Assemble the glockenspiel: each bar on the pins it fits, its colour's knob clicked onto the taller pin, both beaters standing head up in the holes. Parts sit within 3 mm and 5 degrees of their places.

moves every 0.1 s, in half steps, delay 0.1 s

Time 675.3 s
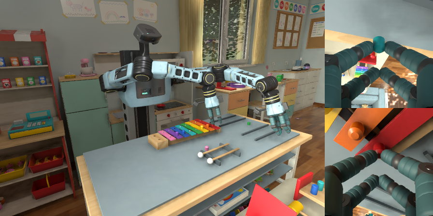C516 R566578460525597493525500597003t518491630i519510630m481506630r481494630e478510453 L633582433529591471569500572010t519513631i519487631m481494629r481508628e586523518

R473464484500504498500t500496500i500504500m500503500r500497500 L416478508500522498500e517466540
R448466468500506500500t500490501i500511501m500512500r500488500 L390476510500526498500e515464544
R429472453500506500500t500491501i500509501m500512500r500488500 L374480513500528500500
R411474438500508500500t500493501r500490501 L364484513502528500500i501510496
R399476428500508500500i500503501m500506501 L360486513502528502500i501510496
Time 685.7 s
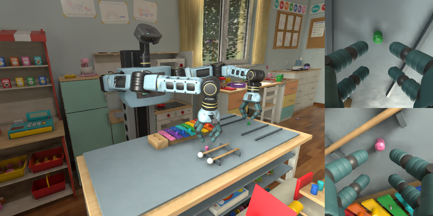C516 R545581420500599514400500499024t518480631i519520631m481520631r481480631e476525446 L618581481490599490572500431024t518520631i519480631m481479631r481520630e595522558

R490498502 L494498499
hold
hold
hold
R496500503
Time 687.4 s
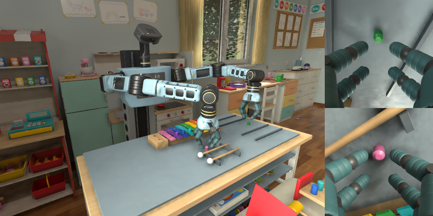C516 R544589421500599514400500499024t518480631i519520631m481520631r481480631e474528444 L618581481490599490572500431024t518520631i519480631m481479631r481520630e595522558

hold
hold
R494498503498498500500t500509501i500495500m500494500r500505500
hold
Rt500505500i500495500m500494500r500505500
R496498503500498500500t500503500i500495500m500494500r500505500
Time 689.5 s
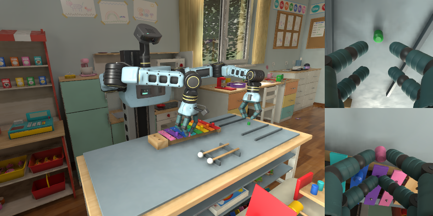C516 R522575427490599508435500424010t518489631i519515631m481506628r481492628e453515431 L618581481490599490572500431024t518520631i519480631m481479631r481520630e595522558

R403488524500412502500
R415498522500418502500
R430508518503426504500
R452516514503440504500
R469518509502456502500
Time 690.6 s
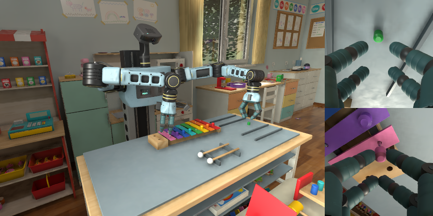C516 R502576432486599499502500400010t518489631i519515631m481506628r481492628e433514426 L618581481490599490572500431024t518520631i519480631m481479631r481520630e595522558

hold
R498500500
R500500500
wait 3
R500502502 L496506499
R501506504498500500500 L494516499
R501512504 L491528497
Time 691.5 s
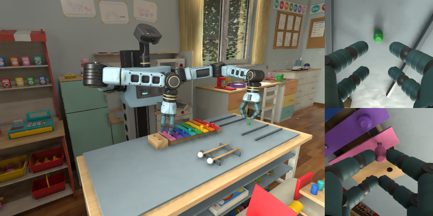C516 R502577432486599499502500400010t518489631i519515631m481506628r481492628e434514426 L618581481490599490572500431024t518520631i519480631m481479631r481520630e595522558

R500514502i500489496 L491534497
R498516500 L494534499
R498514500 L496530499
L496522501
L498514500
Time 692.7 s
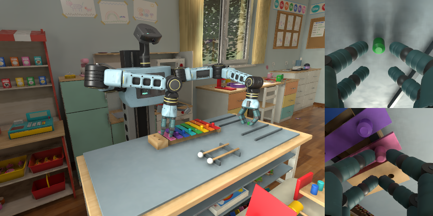C516 R503580432485599498502499400011t518489631i519516631m481506629r481492628e435515426 L617590480490599490572500431024t518520631i519480631m481479631r481520630e595524557

R496486501502500500500t500496500i500504500m500504500r500496500
R496478499i500504500m500505500r500497500
R495476497t500496500m500505500
R497480496502500500500i500499500m500506501r500496501
Rm500506502r500495502
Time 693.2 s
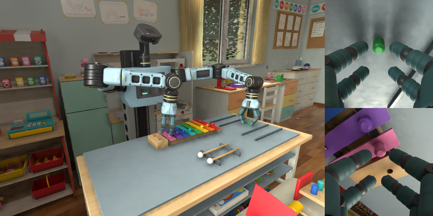C516 R502577432485599499502500400020t518484631i519520631m481511629r481488628e434514426 L617589480490599490572500431024t518520631i519480631m481479631r481520630e595524557

Rm500505502r500495502
Rr500496502
Rm500502501
Rt500499500
R498500500500500498500t500505500i500495500m500496500r500504500 Lt501491500i500509500m500510500r500491500
Lt501498499i500504499m500505499r500496499
R496500499i500495500m500495500r500505500 Lt500497500i500503500m500503500r500497500
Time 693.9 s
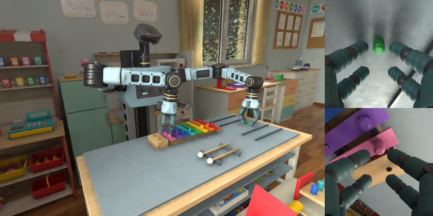C516 R503576432486599500502500400015t518484631i519516631m481515631r481484631e434514426 L617590480490599490572500431017t518516631i519483631m481483631r481517631e595524557

R496502501500502498500t500505500i500495500m500496500r500504500 L496498501500498500500t500496500i500504500m500504500r500497500
R496508501t500505500i500495500m500496500r500504500 Lt500497501i500503501r500497501
R498518500t500505500i500495500m500496500r500505500 L498496500t500496501i500503501
R498524500t500505500i500495500m500496500 L498488500t500499500i500501500m500501500r500501500
R498526500t500505500i500495500m500496500r500504500 L498476500t500496498i500506497m500504498r500496498
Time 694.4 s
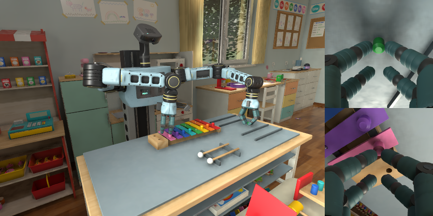C516 R502577432487599500501500400002t518491631i519510631m481510631r481490631e434514426 L617589480490599490573500431012t519514631i519485631m481488631r481514631e595524557

R496526501t501500500i500501500m500496500r500505500 L498468500t500494497i500511495m500508496r500492496
Rt501502499i500496498m500498499r500502499 L498468500r500492497
Rt501505498i500491497m500494497r500506497 L500476498t500494498m500506498r500494498
Rt500506498i500490497m500493496r500507496
hold
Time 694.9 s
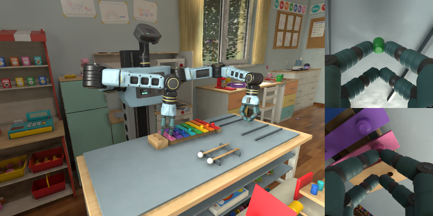C516 R503579432488599500501500400000t518493631i519509631m481507630r481494631e433515426 L617584481491599490573500431010t519513631i519486631m481494628r481508628e595523557

Rr500506497
hold
L498498498
R496516499t501504499i500493498m500496498r500504498 L498496498
R496500499t500501499i500498499m500499499r500502499 L491488495500508500500
R495482497501502504500t500499500i500501500m500501500r500499500 L483480493500516500500
R490472491501508504500t500497500i500504500m500503500r500497500 L463470486500528500500
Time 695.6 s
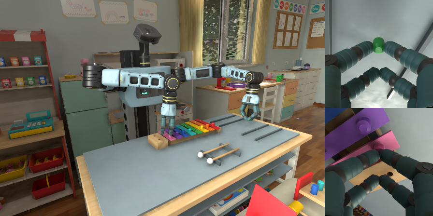C516 R503579432488599500501500400000t518493630i519509631m481507630r481494630e433515426 L617583480490599490572500431010t519513631i519486631m481494628r481508628e595523557

R483466485500516502500t500495500i500506500m500505500r500495500 L440464480500536500500
R466464467500526500500t500488500i500510500m500511500r500488500e470482501 L416464473500542500500
R449466448500536500500i500509501m500511501r500489501e456482501 L403466467500544500500
R431466428500542500500r500491501 L392472461500546500500
R421468414500546500500 L386476460500548502500e497478456
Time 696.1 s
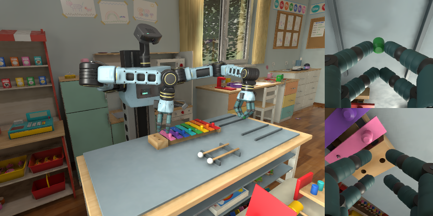C516 R498573427487599502489500401019t518482631i519517631m481516630r481484631e429513426 L605577476489599492553500415010t519513631i519486631m481494628r481508628e595521555

R414470407500548500500 L382478459500548502500e494474454
R409472404498548502500t501500501i500501500 L379480457500548502500
R409474402498548502500m500501500 L377484458500546500500
R409478404498548502500 L377488458500546500500
R416484409500548500500 L377490458498548502500
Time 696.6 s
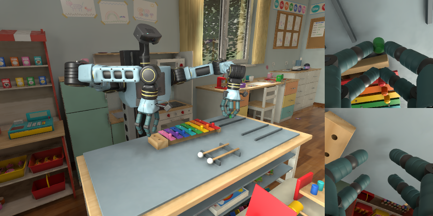C516 R480566406488599506454500411025t519480631i519520631m481520631r481480631e412513427 L579573466487599498520500402010t519513631i519486631m481494628r481508628e593515543

R424492419500546500500 L377492458498548502500
R441500439500540500500 L379494457498548502500
R459506460498530502500 L380498459498546502500
R478506479498520502500 L384502461498546502500e463488415
R490502491 L390506462498546500500
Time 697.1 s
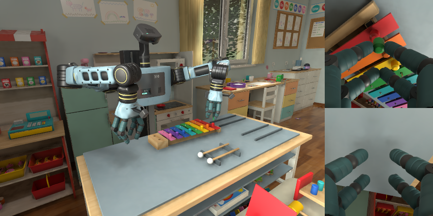C516 R468565393491599510432501426025t519480631i519521631m481521631r481480631e407514428 L557571458486599501489500401010t519513631i519486631m481494628r481508628e590514530

L401510466500546500500
L412516470500544500500
L434520479500538502500
L457522487498532502500
L479516495
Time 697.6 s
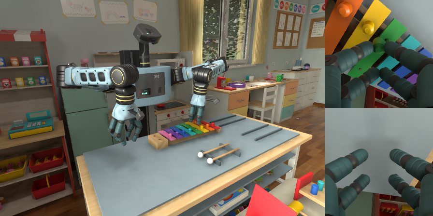C516 R467566392490599510429500430025t519480631i519521631m481521631r481480631e407514428 L537574451488599506459501409010t519513631i519486631m481494628r481508628e582513515

L492510499
hold
hold
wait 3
R503498504
L503500504
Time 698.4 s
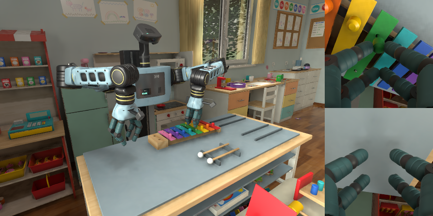C516 R467566392490599510429500430025t519480631i519521631m481521631r481480631e407514428 L535576450487599506452500413010t519513631i519486631m481494628r481508628e581514513

R503498504
L503500504
hold
hold
L500502502
L498506502
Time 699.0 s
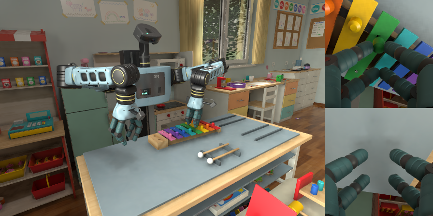C516 R467566392490599510429500430025t519480631i519521631m481521631r481480631e408514428 L535576451487599506452499412010t519513631i519486631m481494628r481508628e581514513

L498512502
L498514502
L500516502
L500514502
hold
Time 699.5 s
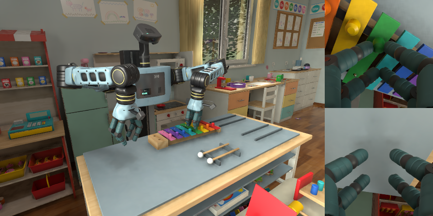C516 R467566392490599510429500430025t519480631i519521631m481521631r481480631e408514428 L535579450487599506452500412010t519513631i519486631m481494628r481508628e581515512

hold
hold
hold
Lt500497499i500505499m500501500r500499500
Lt500499500i500499500m500499500r500499500
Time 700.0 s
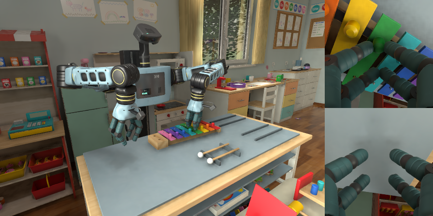C516 R467566392490599510429500430025t519480631i519521631m481521631r481480631e408514428 L535580450487599506452500412010t519513631i519486631m481494628r481508628e581516512

L500492502500500498500t500502500i500498500m500498500r500502500
L500486502t500504500i500496500m500496500r500504500
L500480502502502498500
L501478504i500498500m500495501r500504501
L500482502m500494501r500504501
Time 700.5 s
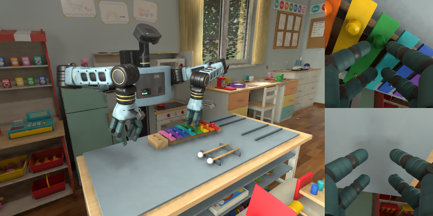C516 R467566392490599510429500430025t519480631i519521631m481521631r481480631e408514428 L535578450488599507451500413018t519517631i519482631m481490629r481511629e581515512

Lt500501500m500494502r500505502
Lm500495502r500505502
Lm500496501
hold
hold
L500498502498498500500t500495500i500505500m500504500r500495500
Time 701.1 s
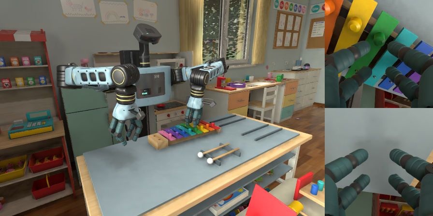C516 R467566392490599510429500430025t519480631i519521631m481521631r481480631e408514428 L535576450488599507451501413019t519518631i519482631m481483631r481517631e580514512

hold
L500500502t500495500i500505500r500495500
L500504502t500495500i500505500m500504500r500495500
L501514504t500495500i500505500m500504500r500495500
L501522504t500495500i500505500m500504500r500495500
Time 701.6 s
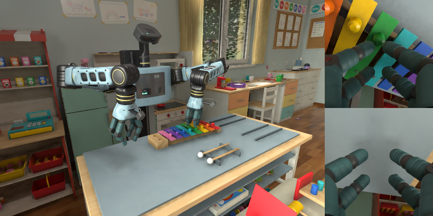C516 R467566392490599510429500430025t519480631i519521631m481521631r481480631e408514428 L535576450488599507452500413007t519511631i519488631m481488631r481511631e580514512

L501526504t500495500i500505500m500504500r500495500
L498526502t500501500i500502500m500504500r500495500
L501524504t500501500i500500499m500504500
Lm500504500
L500522502t500497500i500504499m500503499r500496498
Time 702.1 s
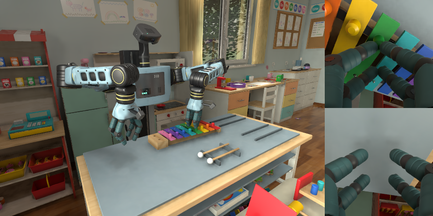C516 R467566392491599510429500430025t519480631i519521631m481521631r481480631e408514428 L535578450489599505452499412002t518508630i519490630m481492631r481506632e581515512

Lt500495498i500509497m500507496r500491495
Lt500495499i500509498
Lr500492496
L501506504t500498500i500504499m500504499r500497499
L501488504t501500500i500499500m500500501r500501501
L503476504501504504500t500502500i500497500m500498501r500503501
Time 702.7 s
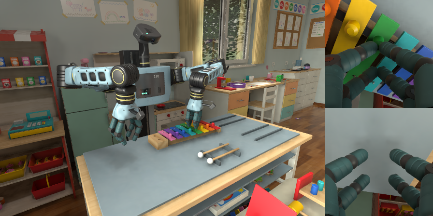C516 R467566392491599510429500430025t519480631i519521631m481521631r481480631e408514428 L535579450489599505452500412001t518508630i519491630m481492631r481505631e581515512

L502474502498512502500t500504500i500495500m500496500r500505500
L502478498494526501500t500508500i500492500m500491499r500512499
L502484489491540497500t500508501i500495501
L506488477487554496500i500497501m500494500r500508500e490494489
L510492464485566494500i500498501m500497500
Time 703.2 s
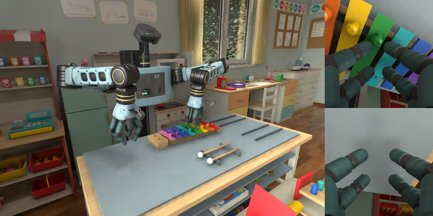C516 R467566392491599510429500430025t519480631i519521631m481521631r481480631e408514428 L535575449490599505439497421016t519516631i519483631m481484631r481516631e580514512

L512494453485574492500
L513496447484578490500t500501500
L515500445484580488500
L517502442484582488500
L518504440486582488500
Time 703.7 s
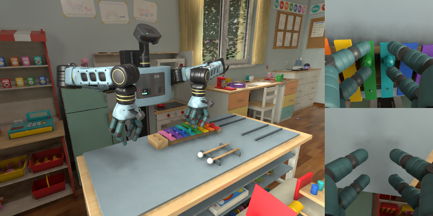C516 R467566392490599510429500430025t519480631i519521631m481521631r481480631e408514428 L538574440495600499410495457019t519518631i519482631m481482631r481517631e577514508

L518504438488582486500
L518506438487582484500
L516506439489582484500
L516508439491582481500
L516510440491582481500
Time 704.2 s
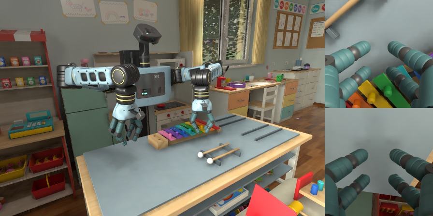C516 R467566392490599510429500430025t519480631i519521631m481521631r481480631e407514428 L541575427502600491401503514019t519518631i519482631m481482631r481518631e572517502

L517512442492582479500
L517514446492582479500
L514514453494578479500
L512514462494570479500
L508514472497558482500
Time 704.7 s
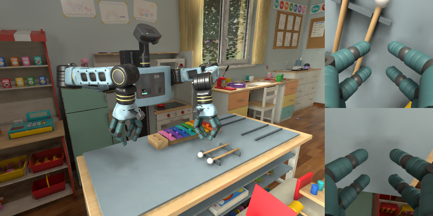C516 R467566392490599510429500430025t519480631i519521631m481521631r481480631e407514428 L545578415508598484425517564019t519518631i519482631m481482631r481518631e565520496

L505512483497544484500
L503508493498530490500
L502504498
hold
hold
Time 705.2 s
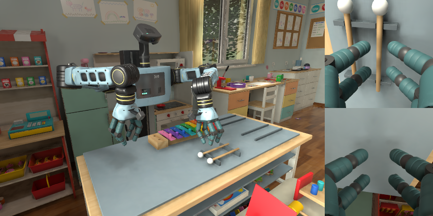C516 R467566392491599510429500430025t519480631i519521631m481521631r481480631e407514428 L546580410512597479450524583019t519518631i519482631m481482631r481518631e563521495

hold
hold
L500508502
L502518500
L504530497
L503536495
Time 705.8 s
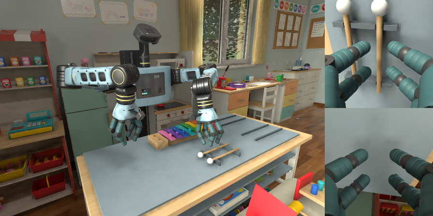C516 R467566392491599510429500430025t519480631i519521631m481521631r481480631e407514428 L546581410512597479450524583019t519518631i519482631m481482631r481518631e563522495

L503534495
L504530497
L504522499
L502516500
hold
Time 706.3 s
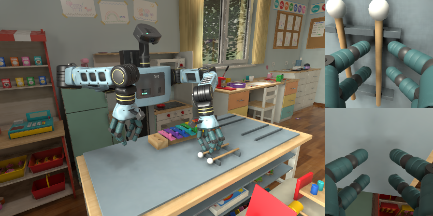C516 R467566392491599510429500430025t519480631i519521631m481521631r481480631e407514428 L547588409512597479450524583019t519518631i519482631m481482631r481518631e562525494

hold
hold
hold
L503498504t500495500i500505500m500505500r500495500
L503496504498498498500
Lt500495500i500505500r500494500
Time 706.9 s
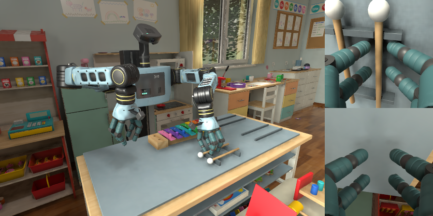C516 R467566392491599510429500430025t519480631i519521631m481521631r481480631e407514428 L547589409512597479450524583016t519516631i519484631m481484631r481516631e562526493

L501496504500500500500t500495500i500505500m500505500r500494500
L501498504500500500500t500495500i500505500m500505500r500495500
L501498504t500495500i500505500r500494500
L501496504t500499500i500503499m500502500r500497499
L501492504t500498498i500505497m500504498r500495497
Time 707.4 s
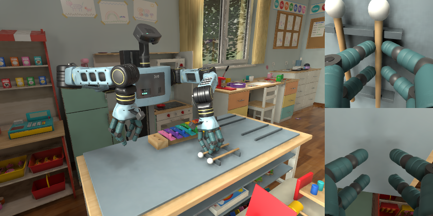C516 R467566392491599510429500430025t519480631i519521631m481521631r481480631e407514428 L547589409513597479450525583005t519510632i519488632m481488632r481510632e562526494

L500482502
L500472502i500505498
L500468502t500498499r500496498
L501470504
L501478504
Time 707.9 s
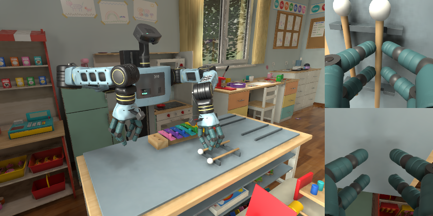C516 R467566392490599510429500430025t519480631i519521631m481521631r481480631e407514428 L547585409513597479450525583005t519511630i519489631m481489631r481510631e562524494

hold
hold
L500498502
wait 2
L497492505493500507500
L491482508484498515500
